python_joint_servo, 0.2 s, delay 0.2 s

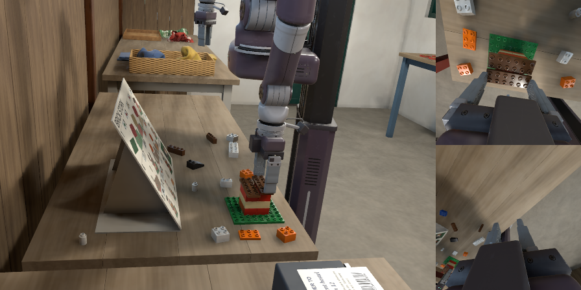R joints 38 -2 35 115 0 31 -18, 284 -361 323, 1 0 -100, -33 -94 0, 37. L joints 104 48 35 119 -1 -21 -87, 9 396 90, 0 0 -100, 28 -96 0, 88. Torso joints 803. Base. Camera 52 1345 525, 8 -93 -35, -99 -11 7
right.servo_j([0.658, -0.035, 0.615, 2.011, 0.002, 0.544, -0.321])
right.gripper.move(0.037)
left.servo_j([1.815, 0.838, 0.607, 2.072, -0.012, -0.374, -1.519])
left.gripper.move(0.088)
torso.move(0.803)
base.move(0.000, 0.000, 0.000)

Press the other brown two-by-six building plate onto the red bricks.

left.servo_j([1.811, 0.853, 0.611, 2.059, -0.012, -0.381, -1.516])
left.gripper.move(0.079)
